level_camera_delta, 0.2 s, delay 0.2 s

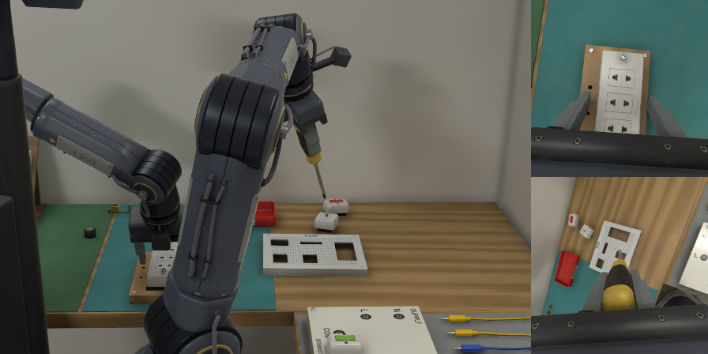R 75 432 1328, 23 86 44, 41 33 -85, 29. L -180 674 1376, -1 88 47, 100 -1 3, 76. Base. Camera 726, 0 35 94, 100 0 0

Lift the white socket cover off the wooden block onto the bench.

R500500500500500500471 L500510501500500500500 B500500500
